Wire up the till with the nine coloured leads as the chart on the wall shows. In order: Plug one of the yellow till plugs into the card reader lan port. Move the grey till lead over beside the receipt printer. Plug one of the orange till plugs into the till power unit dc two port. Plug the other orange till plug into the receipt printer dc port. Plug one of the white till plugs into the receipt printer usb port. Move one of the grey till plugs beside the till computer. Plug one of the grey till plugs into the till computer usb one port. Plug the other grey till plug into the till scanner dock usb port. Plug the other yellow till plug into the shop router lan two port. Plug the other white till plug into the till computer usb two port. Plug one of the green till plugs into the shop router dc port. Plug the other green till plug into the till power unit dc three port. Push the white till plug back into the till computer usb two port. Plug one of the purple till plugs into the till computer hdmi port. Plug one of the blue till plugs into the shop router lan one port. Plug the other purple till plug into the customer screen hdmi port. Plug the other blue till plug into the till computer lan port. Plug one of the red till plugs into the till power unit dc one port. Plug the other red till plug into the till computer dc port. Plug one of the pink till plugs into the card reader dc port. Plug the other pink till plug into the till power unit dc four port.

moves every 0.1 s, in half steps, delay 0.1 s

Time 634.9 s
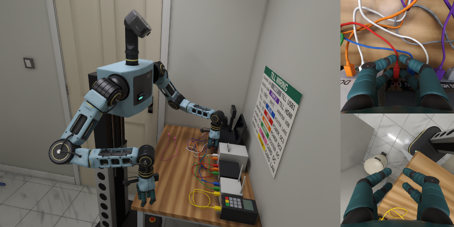C525 R488678413500600500462500592022t518481631i519519631m481519631r481481631e411625414 L580687539500600501509499600016t519517631i519484631m481483631r481516631e518630584

L418442533499448498500i500498500r500502500e435514547
L393456542499426498500
L380472549500414500500r500499500
L376486552501406502500
L376494557499404503500
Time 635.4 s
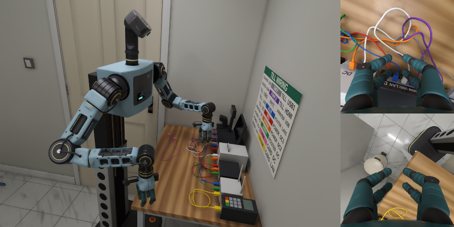C525 R487678413500600500462500592022t518481631i519519631m481519631r481481631e411625414 L563679546501600500468501595020t519518631i519482631m481482631r481518631e500633594

L377500561499404503500m500501500e358506523
L377506565501404502500
L378510570501404502500
L381516570501402502500
L386524571501404502500
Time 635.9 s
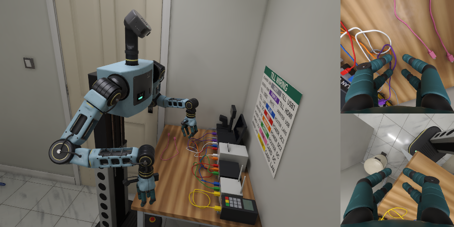C525 R487678413500600500462500592022t518481631i519519631m481519631r481481631e411625414 L536680560501600499412502548020t519518631i519482631m481483631r481517631e469632597

L396534567502408503500
L419544556504422502500
L444550542504440502500
L469538526503464501500
L486522512
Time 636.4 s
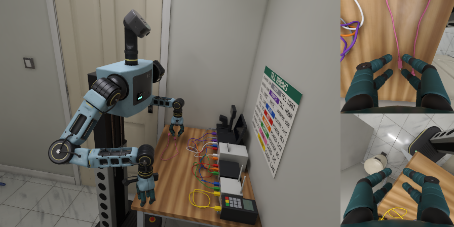C525 R487678413500600500462500592022t518481631i519519631m481519631r481481631e411625414 L521687570500600500400500501020t519518631i519482631m481483631r481517631e447626590

hold
hold
hold
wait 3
L503500501
hold
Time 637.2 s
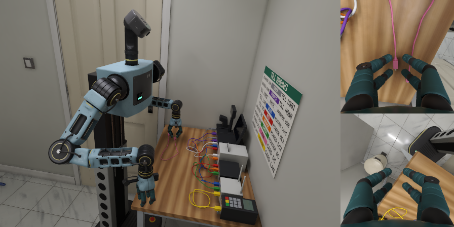C525 R487678413500600500462500592022t518481631i519519631m481519631r481481631e411625414 L520689570500600500400500496020t519518631i519482631m481483631r481517631e447626590

L503500501
hold
hold
hold
L500520500t500503500i500496500m500495500r500504500
L502540499500498500500
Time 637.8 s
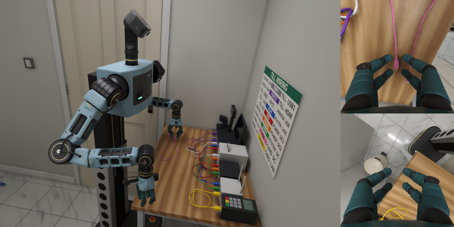C525 R487678413500600500462500592022t518481631i519519631m481519631r481481631e411625414 L521690570500600500400500496023t519520632i519481631m481481631r481519632e447626590

L503552498m500496500
L503550498
L503534498
hold
hold
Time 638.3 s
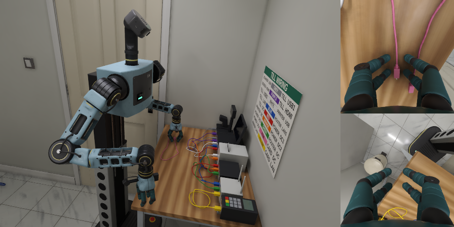C525 R487678413500600500462500592022t518481631i519519631m481519631r481481631e411625414 L521698570500600500400500496027t519521632i519478631m481478631r481521632e449628588

L498500501
hold
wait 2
Lt500494500i500505500m500506500r500494500
L500502500
Lt500494500i500505500m500506500r500494500
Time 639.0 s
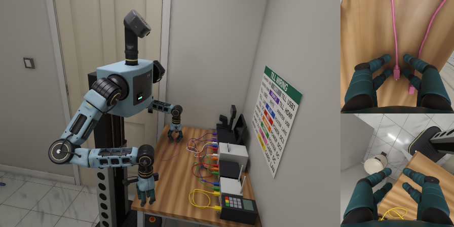C525 R487678413500600500462500592022t518481631i519519631m481519631r481481631e411625414 L521698570500600500400500496018t519516632i519482631m481483631r481517632e448628588

Lt500494500i500505500m500506500r500494500
Lt500494500i500505500m500506500r500494500
Lt500494500i500505500m500506500r500494500
Lt500494499i500505500m500501499r500499499
L500496500t500494500i500505500
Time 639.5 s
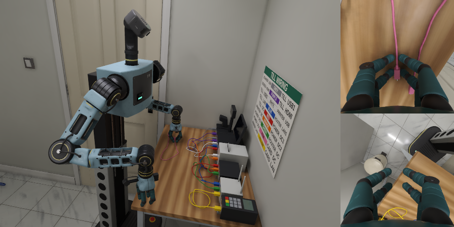C525 R487678413500600500462500592022t518481631i519519631m481519631r481481631e411625414 L521698570500600500400500496004t519508631i519488631m481486632r481513632e449628588

L502476492500508500500t500494500i500505500
L506454477500520500500t500494500i500505500
L512440443500542500500i500507499
L518440407498562501500i500508499m500501500
L523452379498576501500t500491496i500512495m500509497r500491497
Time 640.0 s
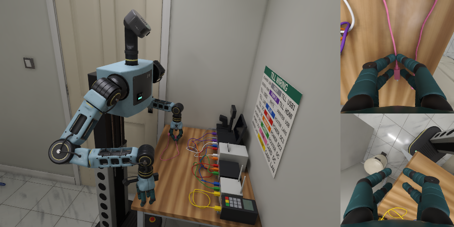C525 R487678413500600500462500592022t518481631i519519631m481519631r481481631e411625414 L523690562501600501401501515000t519505633i519490633m481485631r481514631e452629591

L524464366498584501500t500479488i500528483m500526487r500474487
L522474370500582500500t500470479i500540469m500538474r500462474
L518480385500574500500t500468476i500543464m500541469r500459469
L511486422500550500500i500542465m500540470
Lt499471479r500460470
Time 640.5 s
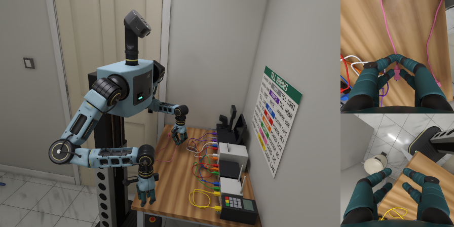C525 R487678413500600500462500592022t518481631i519519631m481519631r481481631e411625414 L527684538501600501422500563000t519501630i519492632m481488631r481511631e471637589

L501496484498510501500
hold
hold
hold
hold
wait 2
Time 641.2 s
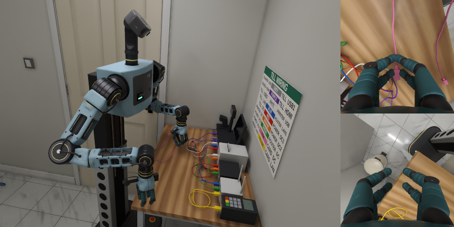C525 R487678413500600500462500592022t518481631i519519631m481519631r481481631e411625414 L527684536500600501425500566000t519501630i519492632m481488631r481511631e473638588

hold
Lt500472480
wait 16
L500500468498524501500
L504500432498548501500
L506500396500574500500
L508500375500590500500e589522436
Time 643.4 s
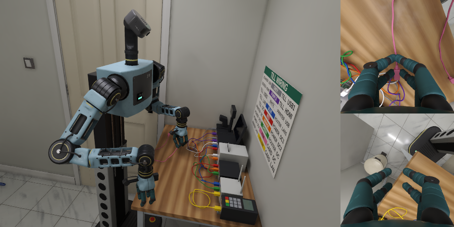C525 R487678413500600500462500592022t518481631i519519631m481519631r481481631e411625414 L528684527500600500441500581000t519501630i519492632m481488631r481511631e479640585

L508500363500600500500e595518422
L505502360498604501500e592512415
L500506364497604499500
L494512368497604499500
L489516371497604499500
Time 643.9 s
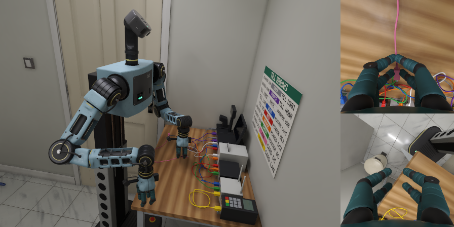C525 R487678412500600500462500592022t518481631i519519631m481519631r481481631e411625414 L528686496500600501516499599000t519501630i519492632m481488631r481511631e498642567

L486522374498604501500
L485532377498602501500
L485544384498594501500
L491554409497570499500
L493556441497544499500
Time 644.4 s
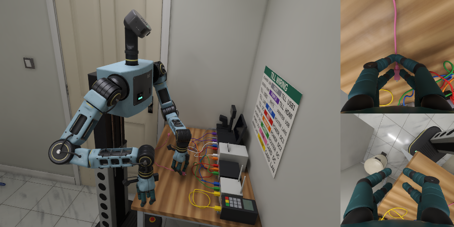C525 R487678412500600500462500592022t518481631i519519631m481519631r481481631e411625414 L526693474500600502569499572000t519501630i519492632m481488631r481511631e508638548

L497540471
L498522490
hold
hold
hold
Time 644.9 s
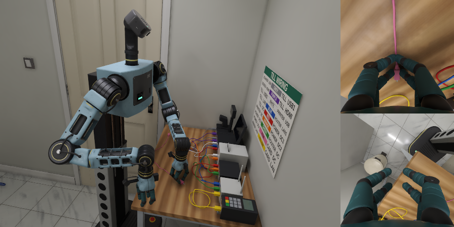C525 R487678412500600500462500592022t518481631i519519631m481519631r481481631e411625414 L525698470500600501575499566000t519501630i519492632m481488631r481511631e509637544

hold
hold
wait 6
Rt500497500i500502500m500502500r500497500
Lt500479485i500534474m500533478r500467477
Rt500498500m500502500r500498500 Lt500499496i500513491m500514493r500487493
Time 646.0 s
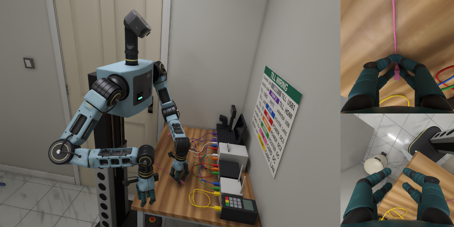C525 R487678412500600500462500592025t518479631i519521631m481520631r481479631e411625414 L525698470500600501575499566000t519501630i519492632m481488631r481511631e509637544

Lt500517500i500491498m500495499r500506499
Lt500520501i500486500m500490500r500510500
Lt500517502m500489501r500511501
Lt500508501m500493501r500507501
Lt500502500m500498500r500503500
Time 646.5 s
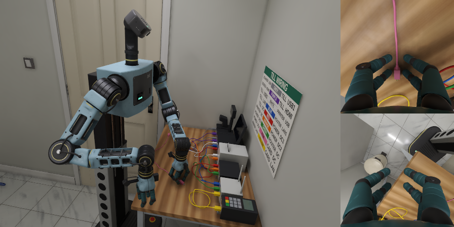C525 R487678412500600500462500592027t518478631i519521631m481521631r481479631e411625414 L525699470500600501575499566026t519522631i519480631m481478631r481522631e509637544

Lr500499500
Lr500499500
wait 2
L499496503
L499478503
L499454503
L499428520500486500500
L501412543498466501500
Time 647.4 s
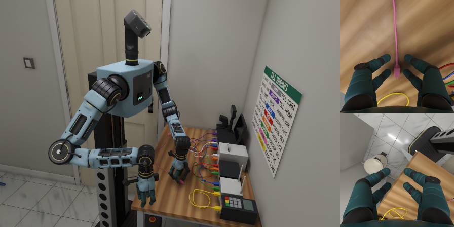C525 R487678412500600500462500592027t518478631i519521631m481521631r481479631e411625414 L526694470500600500575500566027t519522631i519479631m481478631r481521631e509637545

R511500519500510500500 L502424577500442500500
R523500540500524500500 L505448601500424500500e464524574
R543502570500542500500 L506470618501412502500
R561502594500558500500 L507480622501406502500
R573504612500570500500e582572580 L507484622503404501500
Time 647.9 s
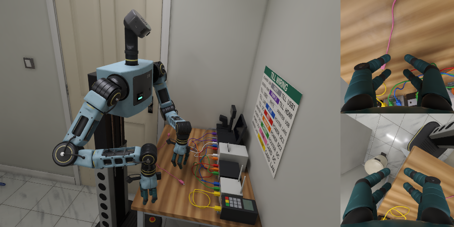C525 R492679419500600500476500597027t518478631i519521631m481521631r481479631e417631419 L527682487500600499538501592027t519522631i519479631m481478631r481521631e503641561

R579504621500576500500e589568594 L505486620503404501500
R581504624502576499500e591558603 L503490617503404501500
R582502626501576497500e590546605 L501492614503404501500
R581502624501576497500e588534609 L499496608503404501500
R579504625499578498500 L499498603503404501500
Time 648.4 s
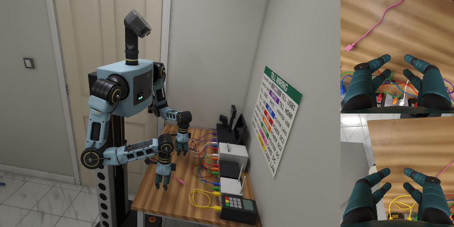C525 R508680443500600500529500596027t518478631i519521631m481521631r481479631e436643439 L528679510500600499472501596027t519522631i519479631m481478631r481521631e488642576

R576514620500574500500 L499500600503404501500
R570528615502570499500 L498502596503408501500
R555540593501556497500 L498502582504420499500
R537546571501540497500 L497502566503438498500
R518538541501522497500 L497500541503460498500
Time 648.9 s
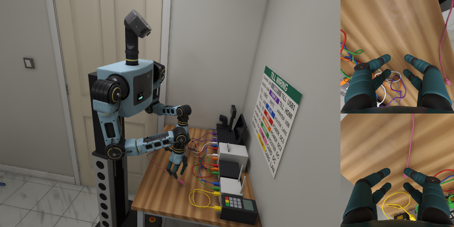C525 R523685466499600500571501571027t518478631i519521631m481521631r481479631e449643458 L528679529500600499421500561027t519522631i519479631m481478631r481521631e474640582

L496500522502478499500
hold
R497504499
hold
hold
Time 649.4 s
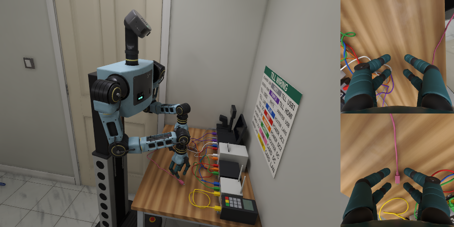C525 R525689470500600500575500566027t518478631i519521631m481521631r481479631e450643459 L528679533500600500413500550027t519522631i519479631m481478631r481521631e472640582

hold
hold
R498500497 L496498498
L495498496
hold
hold
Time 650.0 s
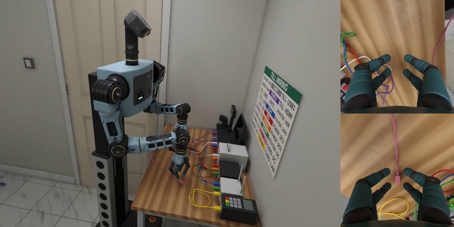C525 R525689470500600500575500566027t518478631i519521631m481521631r481479631e450643459 L528679533500600500413500550027t519522631i519479631m481478631r481521631e472640582

hold
R496518498
R496538498500498500500
R496552498
R498550497
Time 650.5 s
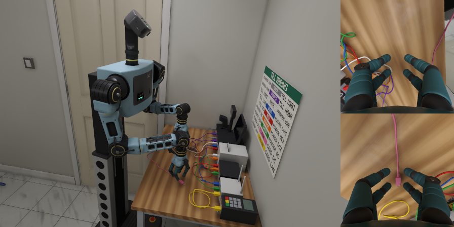C525 R525694470500600500575500566027t518478631i519521631m481521631r481479631e449643459 L528679533500600500413500550027t519522631i519479631m481478631r481521631e471640582

R499534498500498500500
hold
hold
R497500499
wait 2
Rt500505500i500496500m500495500r500505500
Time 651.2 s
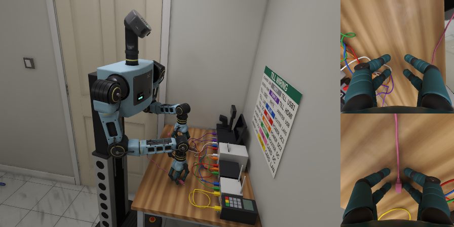C525 R525698469500600500574500567027t518478631i519521631m481521631r481479631e449643458 L528679533500600500413500550027t519522631i519479631m481478631r481521631e471640582

R498500501
Rt500505500i500496500m500495500r500505500
Rt500505500i500496500m500495500r500505500
Rt500505500i500496500m500495500r500505500
Rt500505500i500496500m500495500r500505500
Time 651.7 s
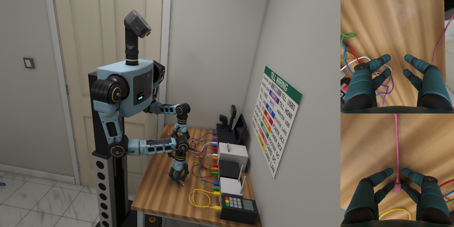C525 R525699469500600500574500567013t518486631i519516631m481515631r481486631e449643458 L528679533500600500413500550027t519522631i519479631m481478631r481521631e471640582

Rt500505500i500496500m500497500r500505500
Rt500505500i500496501m500500499r500500499
Rt500505500i500496500m500500499r500500499
Rt500505500i500495500
Ri500495500
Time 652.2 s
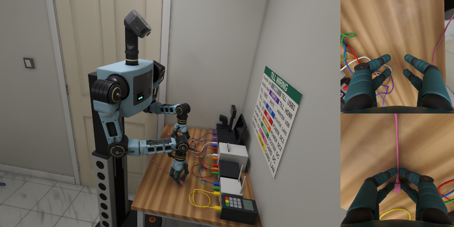C525 R525699469500600500574500567000t518494631i519510631m481515631r481486631e449643458 L528679533500600500413500550027t519522631i519479631m481478631r481521631e471640582

Rt500505500i500495500
Rt500506499i500494499
Rt500506499i500492499
Rt500508496i500488495m500491497r500509497
Rt500519488i500472483m500475487r500526487
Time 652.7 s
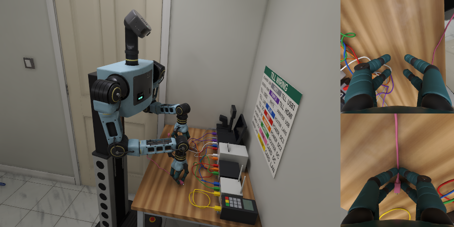C525 R525698469500600500574500567000t518495633i519510633m481514631r481487631e449643458 L528679533500600500413500550027t519522631i519479631m481478631r481521631e471640582

Rt500529480i500459469m500462475r500538475
Rt500531477i500457464m500460470r500540470
Rt500530478m500460471
Ri500459466
Rt500529479
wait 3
R502488496500498500500
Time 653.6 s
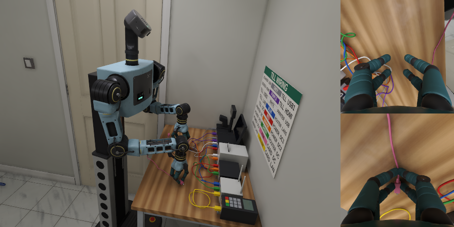C525 R525698469500600500574500567000t519497631i519507632m481512630r481489630e449643458 L528679533500600500413500550027t519522631i519479631m481478631r481521631e471640582

R508466490500496500500
R516444474502488499500
R529430451500478500500
R538432425500468500500
R546446405500460500500
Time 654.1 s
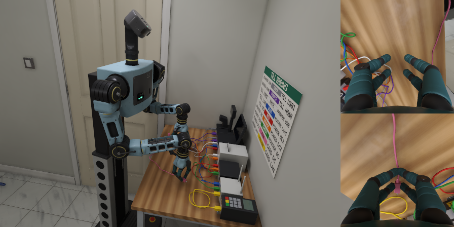C525 R529688463500600500567500574000t519497631i519507632m481512630r481489630e454643454 L528679533500600500413500550027t519522631i519479631m481478631r481521631e471640582

R551462394500456500500
R553470388500454500500
R559476389499452498500e558474433
R567482393499452498500
R578494405499452498500
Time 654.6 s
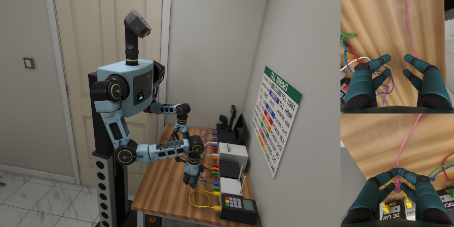C525 R541682440500600500539500592000t519497631i519507632m481512630r481489630e465639440 L528679533500600500413500550027t519522631i519479631m481478631r481521631e471640582

R588510420499454498500
R582528439499462498500 L498500501
R560542461499476498500t500528480
R534542482
R513528494
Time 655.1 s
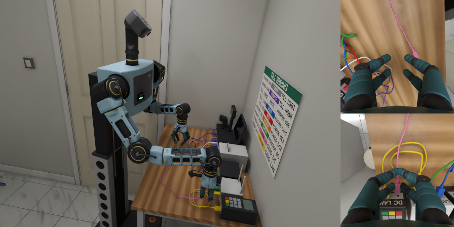C525 R556689428499600501516500599000t519498630i519507632m481512630r481489630e480630433 L528679533500600500413500550027t519522631i519479631m481478631r481521631e471640582

hold
R498504501
R498502501499500498500
hold
hold
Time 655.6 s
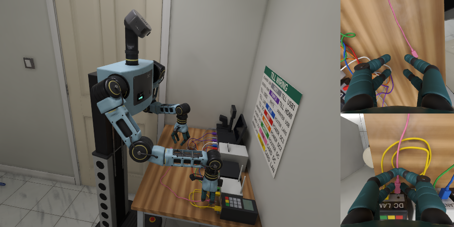C525 R556690428500600500516500599000t519498630i519507632m481512630r481489630e480629434 L528679533500600500413500550027t519522631i519479631m481478631r481521631e471640582

hold
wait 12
R506500498501496504500
R512502496501492509500
R514502495503492508500
R513500498
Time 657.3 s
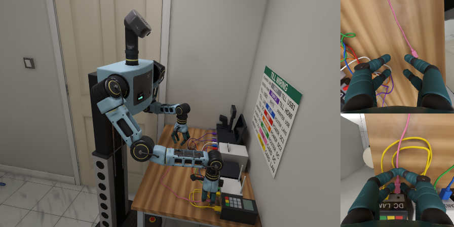C525 R558690428497600500513500599000t519498630i519507632m481512630r481489630e484627434 L528679533500600500413500550027t519522631i519479631m481478631r481521631e471640582

R512498499501498502500
R512496499
R510498498
R510498498
R510498498
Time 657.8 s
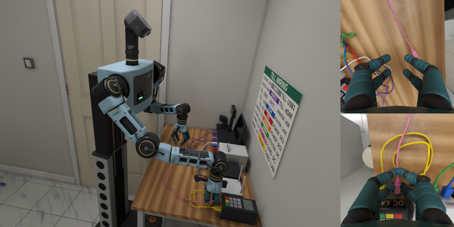C525 R560690427496600501512499599000t519498630i519507632m481512630r481489630e488623434 L528679533500600500413500550027t519522631i519479631m481478631r481521631e471640582

R510498498
R512498496
R515498497
R517498496
R518498495
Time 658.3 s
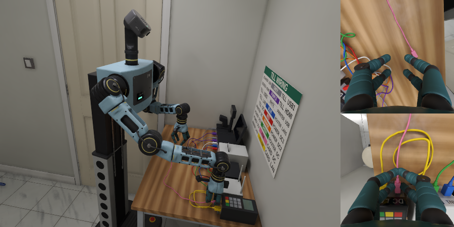C525 R562690427495600501512499599000t519498630i519507632m481512630r481489630e491620435 L527679533500600500413500550027t519522631i519479631m481478631r481521631e471640582

R517498496
hold
hold
hold
R501498497i500460466r500538471
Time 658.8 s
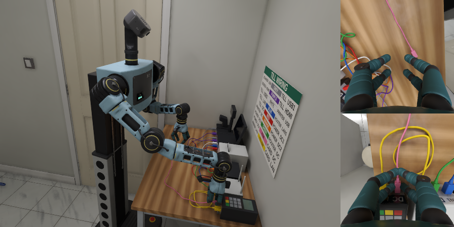C525 R563690427495600501512499599000t519498630i519507632m481512630r481489630e492619435 L527679533500600500413500550027t519522631i519479631m481478631r481521631e471640582

R494498499t500519487i500469477m500469481r500530481
R494498499t500500497i500491493m500488495r500511495
R494494499t500486500i500508499m500503500r500495500
R490476500499500496500t500486501i500512500m500505501r500493501
R480456499498500494500i500513501m500505500r500493500 L494500502500498500500
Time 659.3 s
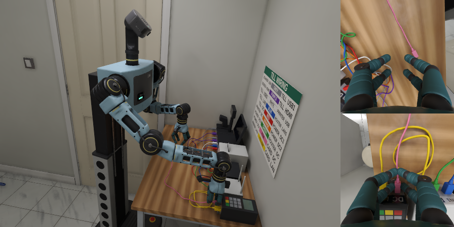C525 R563690427496600501512499599003t519490630i519509630m481515631r481487630e489622435 L528679533500600500413500550027t519522631i519479631m481478631r481521631e471640582

R449440494500498493500i500507501r500495501 L481504504500480500500
R414436489500496493500i500502500m500501500r500498500 L466510507500460500500
R380448481499492496500r500501500 L448520509500434500500
R359462476499488498500i500499500m500499500r500501500 L438530512502420499500e401476469
R351478472501482502500e368544467 L440544512502424499500
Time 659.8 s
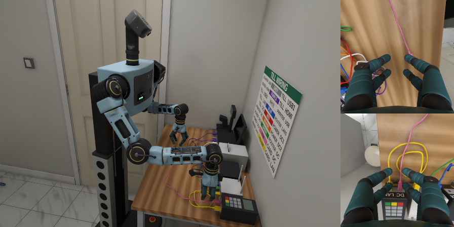C525 R549679425501600500509500600019t519483631i519518631m481518631r481482631e469634428 L523681534500600500404500527027t519522631i519479631m481478631r481521631e460637580

R349486468499478503500 L451550510502440499500
R349494468501474504500 L470540506500464500500
R350496470499470503500
R353498470499468503500 L495508503
R361498472499468503500e364478472
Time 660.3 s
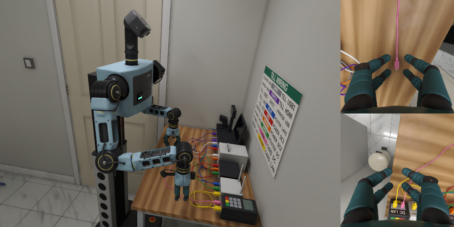C525 R519677419502600500492500600019t519483631i519517631m481518631r481483631e440637421 L515689535500600500400500494027t519522631i519479631m481478631r481521631e451634577

R384498476499472503500
R410500482499478503500
R444500490
hold
hold
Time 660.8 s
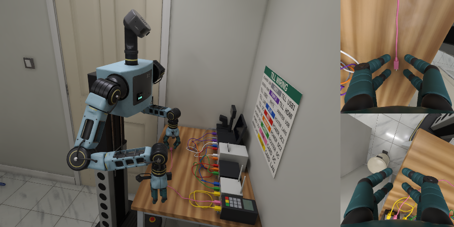C525 R499677414501600500476501597019t519483631i519517631m481518631r481483631e423633418 L515689535500600500400500494027t519522631i519479631m481478631r481521631e451634577

hold
hold
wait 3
L501500502
hold
hold
